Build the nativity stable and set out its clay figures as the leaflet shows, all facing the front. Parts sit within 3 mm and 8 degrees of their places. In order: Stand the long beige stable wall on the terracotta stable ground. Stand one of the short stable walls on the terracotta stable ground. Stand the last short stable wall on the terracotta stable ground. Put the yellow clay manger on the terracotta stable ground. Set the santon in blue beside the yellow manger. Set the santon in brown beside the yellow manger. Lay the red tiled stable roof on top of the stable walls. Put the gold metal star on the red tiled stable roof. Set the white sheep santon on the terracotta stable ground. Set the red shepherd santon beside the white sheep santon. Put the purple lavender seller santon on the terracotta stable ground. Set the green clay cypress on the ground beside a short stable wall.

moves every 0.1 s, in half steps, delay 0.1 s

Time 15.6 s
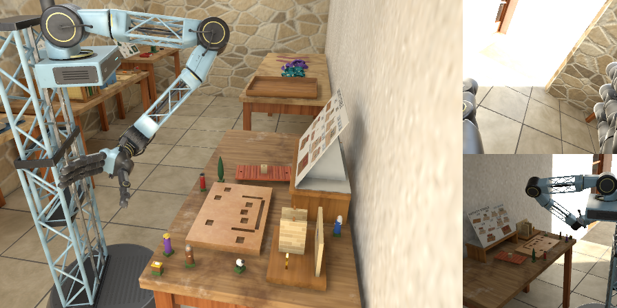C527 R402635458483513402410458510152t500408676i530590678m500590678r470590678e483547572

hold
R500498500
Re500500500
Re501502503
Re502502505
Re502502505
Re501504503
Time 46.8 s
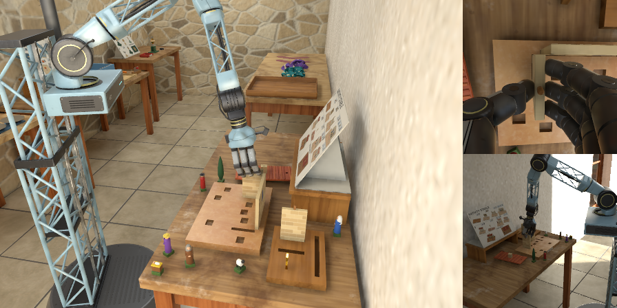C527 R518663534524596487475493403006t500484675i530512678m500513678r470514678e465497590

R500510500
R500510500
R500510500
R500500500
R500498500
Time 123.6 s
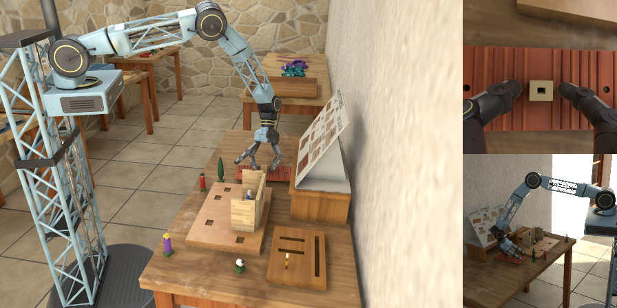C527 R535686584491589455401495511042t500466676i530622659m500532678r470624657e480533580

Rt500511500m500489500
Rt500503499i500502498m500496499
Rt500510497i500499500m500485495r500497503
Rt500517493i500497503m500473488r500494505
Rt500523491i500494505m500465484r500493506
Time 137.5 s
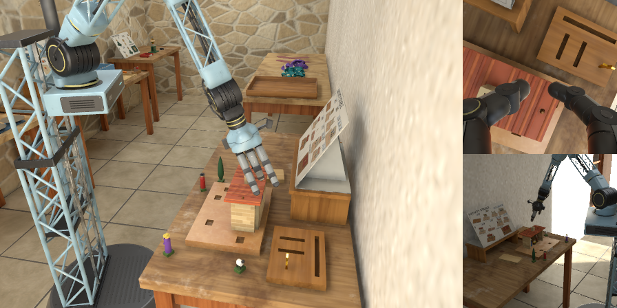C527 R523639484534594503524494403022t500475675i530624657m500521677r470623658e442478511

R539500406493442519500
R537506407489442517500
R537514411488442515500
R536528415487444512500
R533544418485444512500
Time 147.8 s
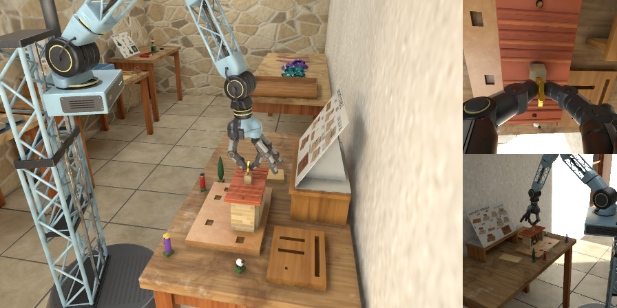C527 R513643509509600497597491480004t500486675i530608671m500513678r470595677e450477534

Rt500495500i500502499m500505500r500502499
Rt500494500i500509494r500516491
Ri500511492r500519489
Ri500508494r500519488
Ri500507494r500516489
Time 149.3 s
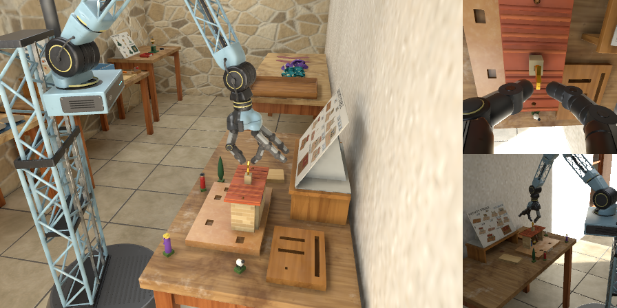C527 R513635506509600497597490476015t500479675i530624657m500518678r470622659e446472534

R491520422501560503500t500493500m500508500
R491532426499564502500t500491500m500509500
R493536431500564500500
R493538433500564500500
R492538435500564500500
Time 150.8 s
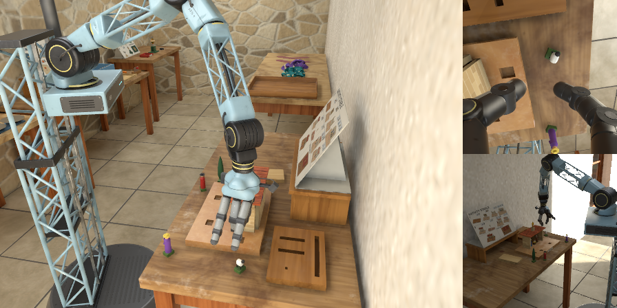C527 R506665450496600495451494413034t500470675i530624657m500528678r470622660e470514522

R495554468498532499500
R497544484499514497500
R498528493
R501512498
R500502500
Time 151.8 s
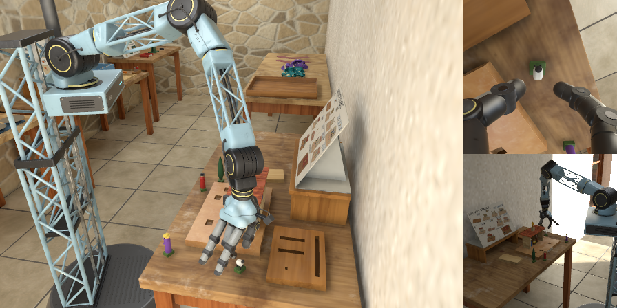C527 R505677444496600496435494425034t500470675i530624657m500528678r470622660e472524518

R502538501
R500542500500498500500
R500538500
R500530500
R499522502
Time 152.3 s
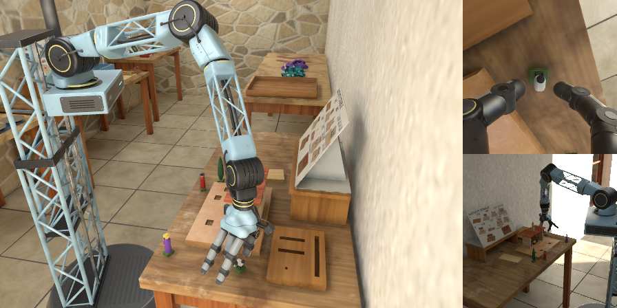C527 R506687443496600496436494424034t500470675i530624657m500528678r470622660e474533515

R500514500
R500506500
hold
hold
Rt500501500m500498500r500503497
Rt500504500m500495500
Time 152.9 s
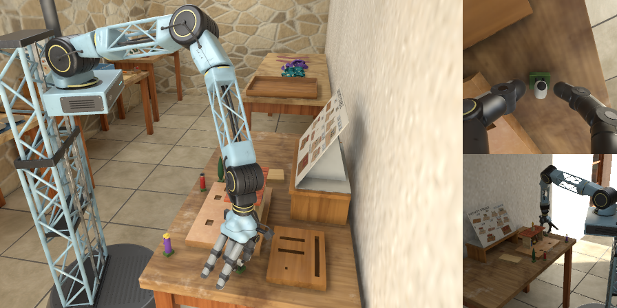C527 R506689444496600495436494424034t500470675i530624657m500528678r470622660e474534515

Rt500508500m500491500
Rt500511500m500489500
Rt500511500m500489500
Rt500504501m500495500
Rt500501500m500499499
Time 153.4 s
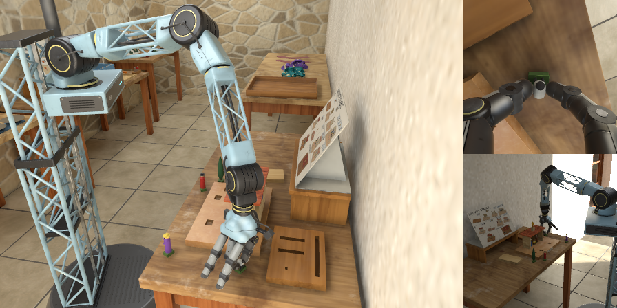C527 R506689444496600496436494424013t500480676i530624657m500517679r470621660e474534515

Rt500502499i500499501m500494497r500503497
Rt500506497i500495504m500488495r500499500
Rt500509496i500493506m500484494r500495504
Ri500492506r500493505
Ri500492506r500494504
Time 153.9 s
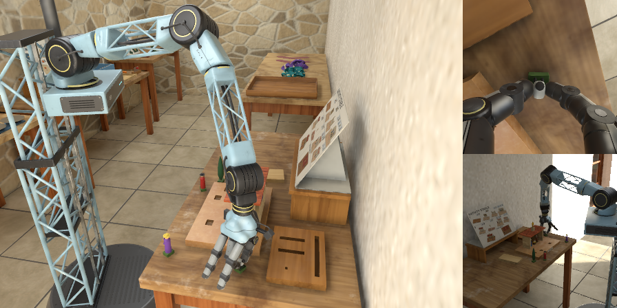C527 R506689444496600496436494424011t500481675i530620661m500515678r470615665e474534515

Ri500492506m500486495r500496503
Ri500492505
Ri500492505r500502499
R500496500i500492505
R499480504500498500500i500492504
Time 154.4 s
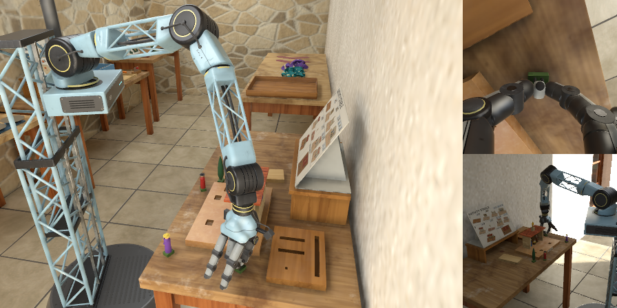C527 R506689444496600496436494424011t500481675i530608669m500515678r470608670e474534515

R498460510500492500500t500509497i500492504
R496438518500478500500i500493504r500499500
R493424525500464500500
R492412533500452500500i500496503r500499501
R492404540499444502500i500496502r500495503
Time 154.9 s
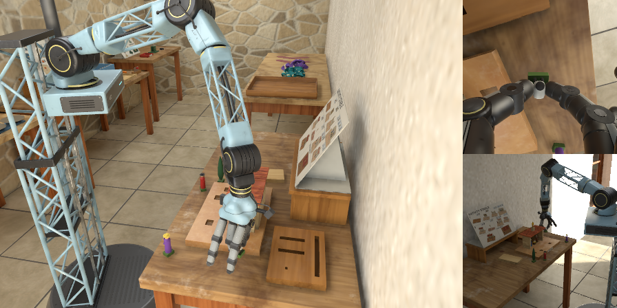C527 R504672449498600494457494410011t500481675i530598675m500515678r470607670e469515518

R491402541501440503500
R491404541501438503500r500498501
R489408541502438501500r500499501
R488412543502436501500r500499501
R484418548501436503500r500499500
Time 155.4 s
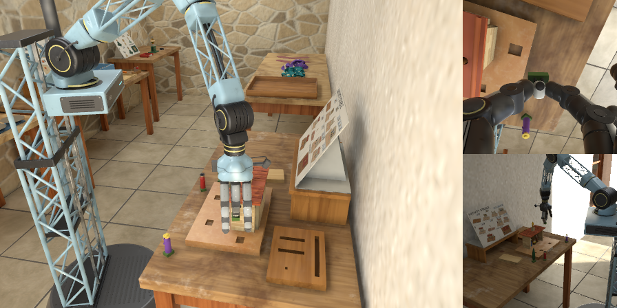C527 R502647460502600493515493401011t500481675i530595676m500515678r470604673e456488523

R480428554501438503500r500503498
R474442565501438503500r500503498
R467458571501438503500r500499500
R463474576502438501500r500498501
R461488577502438501500
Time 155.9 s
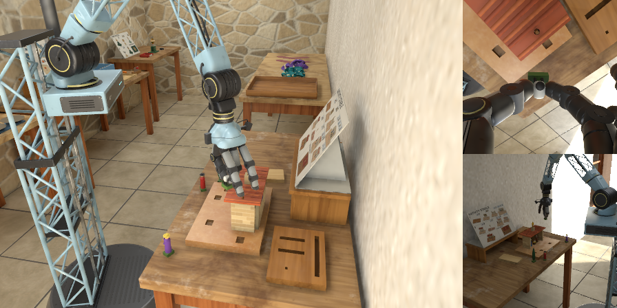C527 R494633479505600495568493427011t500481675i530595676m500515678r470603673e441470527

R458496578501438503500r500497501
R458498578501438503500
R462500580502438501500
R466500581502438501500r500496502
R473500584502438501500r500495502
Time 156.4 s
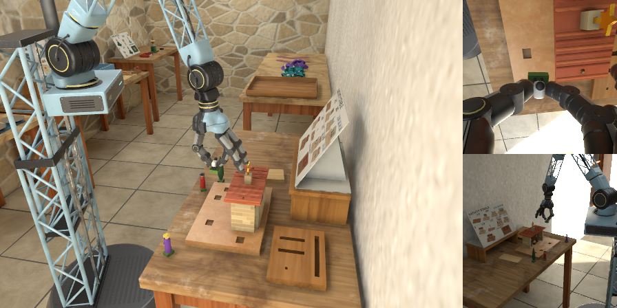C527 R484632500506600498597493478011t500481675i530595676m500515678r470599674e432462528

R482500589502436501500
R492500591502436501500
R503502591500438500500
R512514588500438500500
R514530582501438503500
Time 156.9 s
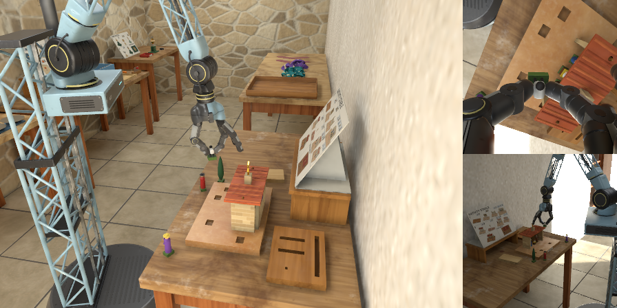C527 R483634524506600501592494538011t500481675i530595676m500515678r470595676e431460532

R513558562502438501500
R508582541502438501500
R505596521502438501500
R502602507501440498500
R499604502501442498500
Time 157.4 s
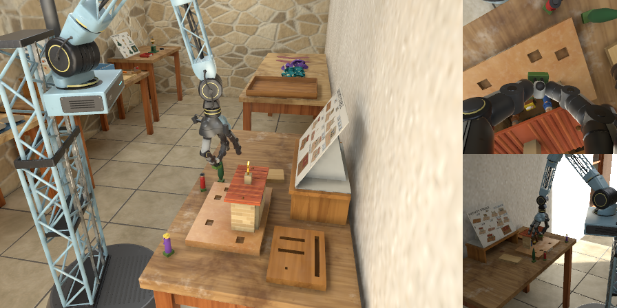C527 R485653535503600504560495580011t500481675i530595676m500515678r470595676e444472529

R500602500501444498500
R498592499501454498500
R498576499501466498500
R498556499498482499500
R500540500498494499500
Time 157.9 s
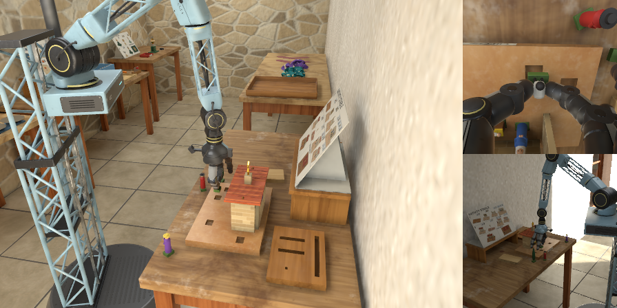C527 R485678534501600506521494598011t500481675i530595676m500515678r470595676e462496524

R499522502
hold
hold
hold
hold
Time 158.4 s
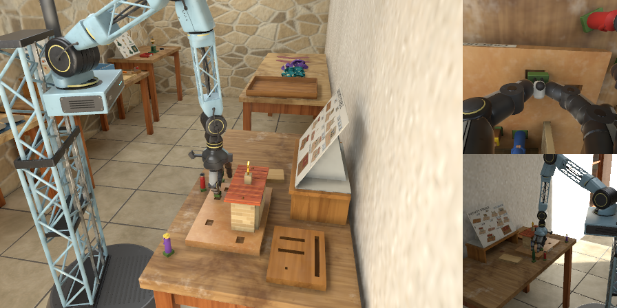C527 R485681535501600506521494598011t500481675i530595676m500515678r470595676e464499525

hold
R499500497
R500500496501500498500
R500502496
R500502496502500501500
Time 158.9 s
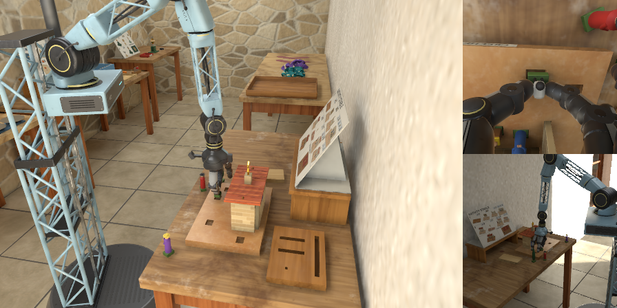C527 R485681534502600506521494598011t500481675i530595676m500515678r470595676e464499524

R500504496
R500508496
R500510500
R501510503
R500510500
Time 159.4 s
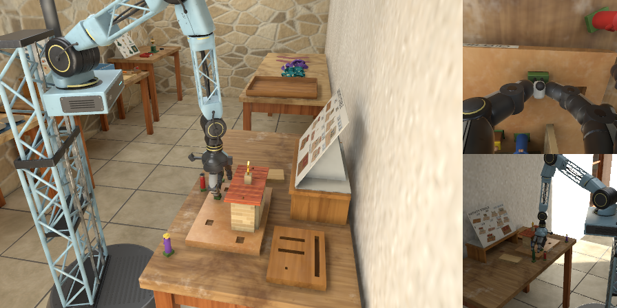C527 R485683533501600507521493598011t500481675i530595676m500515678r470595676e464501522

R500510500
R500510500
R498512499
R498512499
R500510500
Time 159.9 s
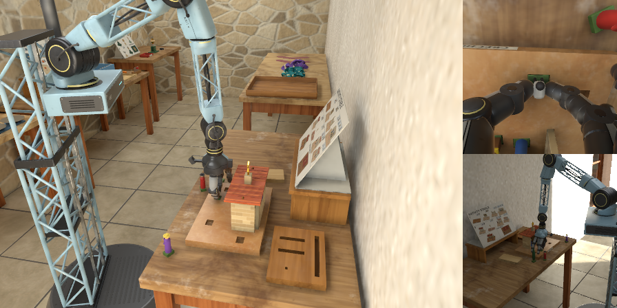C527 R484686533501600507521493598010t500481675i530595676m500515678r470595676e466503523

R500500500
R500498500
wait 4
Rt500506498m500491497
Rt500501499m500498499
Rt500499500m500501500
hold
Rt500499500m500501500
Rt500499500
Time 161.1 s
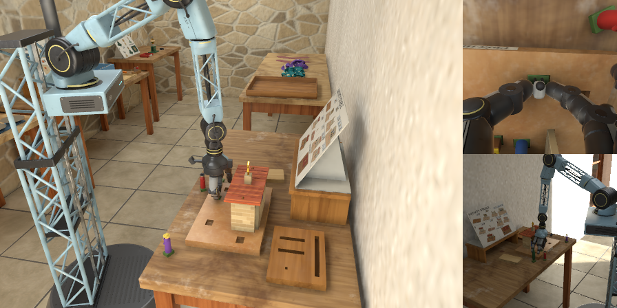C527 R485686533502600507521493598015t500479676i530595676m500517678r470595676e466504523

Rt500496500m500503500
Rt500494500i500512494m500506500r500512494
Ri500520489r500520489
Rt500498500i500520488r500520488
Ri500517488r500517488
Ri500512491r500512491
Ri500509493r500509493
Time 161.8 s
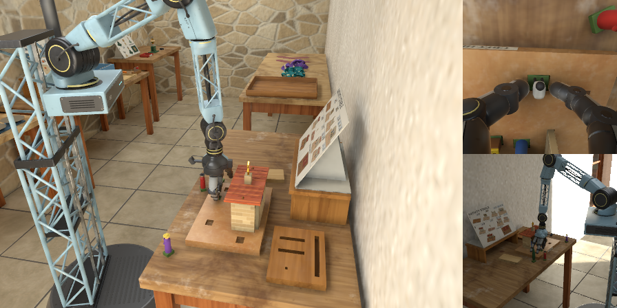C527 R485686533502600507521493598025t500474676i530617663m500523678r470617663e466504523

hold
R500498500i500502498r500502498
R500490500
R500476500
R499458502
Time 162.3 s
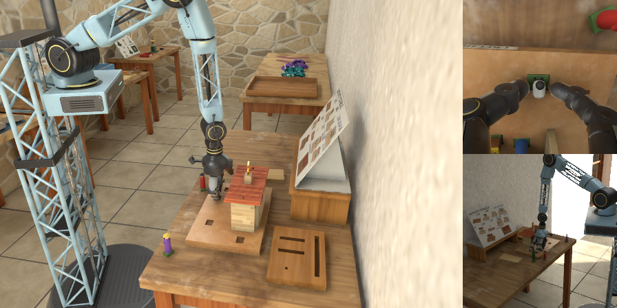C527 R485685533502600507521493598025t500474676i530624657m500523678r470624657e464501522

R500442500502508501500
R502428501504530508500
R497426503505548515500t500498501m500503500
R489436519506558517500t500494501m500506500
R475454538511562517500t500493500m500507500
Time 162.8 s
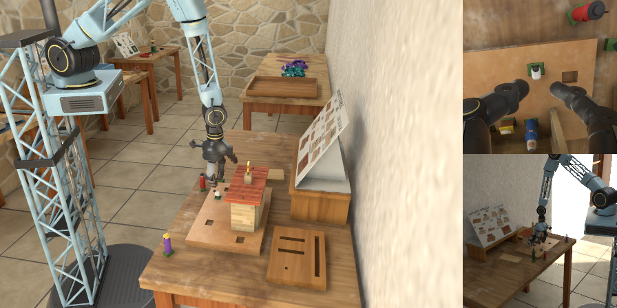C527 R484670534498600508540493591026t500474676i530625657m500523678r470625657e456490519

R467474549513564516500
R460490556513564516500
R458500561516564514500
R458504561517560511500
R461510554515550506500
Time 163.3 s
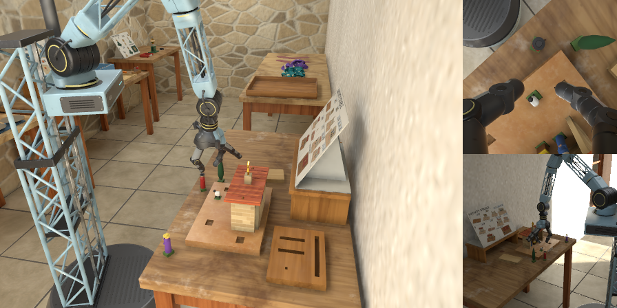C527 R474663549494597524588494547039t500467676i530625657m500530678r470625657e450486513

R468518541511538504500
R482528525507520503500
R493532512
R497520503
hold
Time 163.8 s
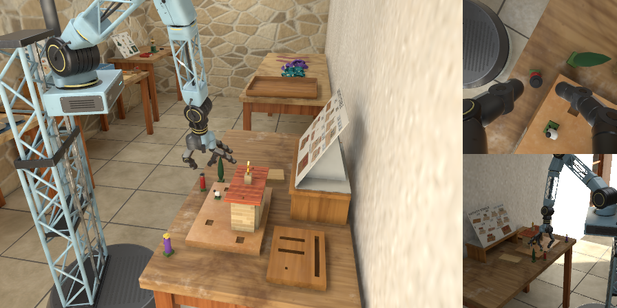C527 R469669557497595531597495525040t500467676i530625657m500530678r470625657e452493507

hold
hold
R498516499
R495532502
R497548503
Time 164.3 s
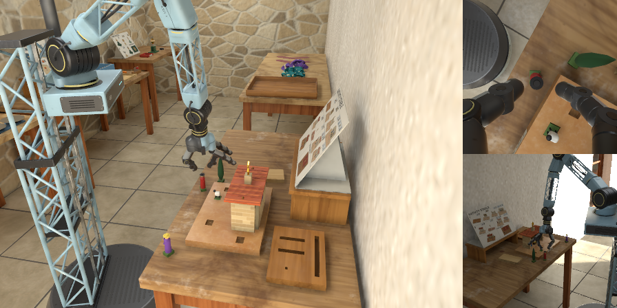C527 R468672557498595531597494525040t500467676i530625657m500530678r470625657e454497506

R499556502
R499552502
R498542499
R501528498
R500518500
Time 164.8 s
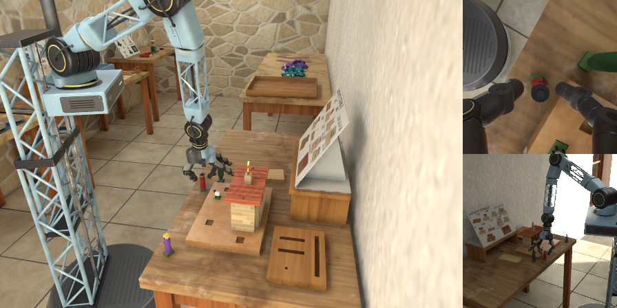C527 R468684558497595531597494525040t500467676i530625657m500530678r470625657e459507504

R499510502
hold
hold
Rt500501500m500497500
Rt500505500m500494500
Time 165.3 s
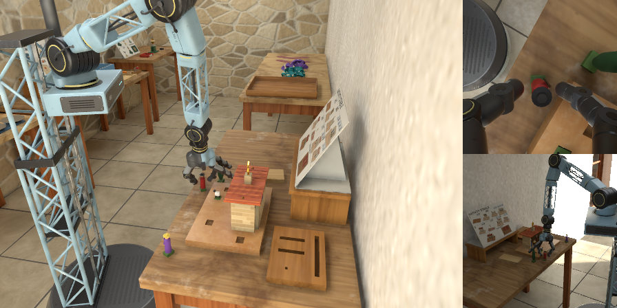C527 R468686558497595531597494525040t500467676i530625657m500530678r470625657e461510504

Rt500508500m500491500
Rt500511500m500489500
Rt500511500m500494500
Rt500505500m500494499
Rt500500499m500498499
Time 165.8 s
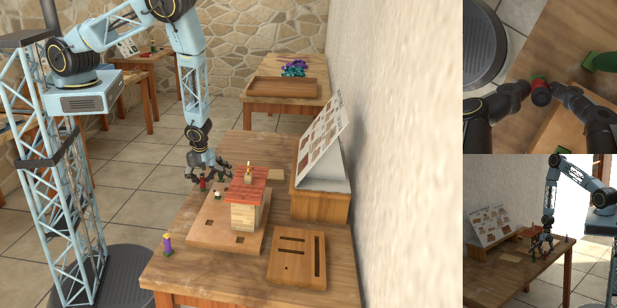C527 R468686558498595531597494525019t500478676i530625657m500520679r470625657e461510504

Rt500502499i500498502m500492497r500498502
Rt500506497i500493506m500487495r500493506
Rt500510497m500484494
Ri500492506m500486495r500492506
Ri500492506r500492506
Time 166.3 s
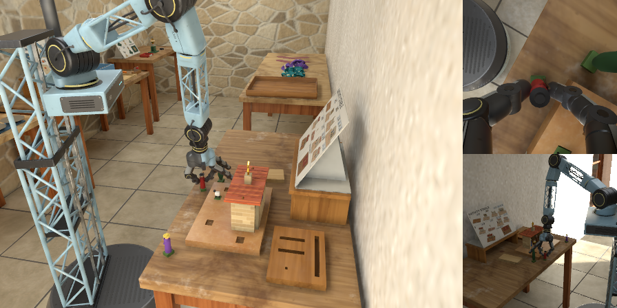C527 R468686558498595531597494525016t500478675i530618663m500517677r470618663e461510504

Ri500492506r500492506
Ri500492505r500492505
Ri500492505r500492505
R500496500i500492505r500492505
R501478498i500492505r500492505
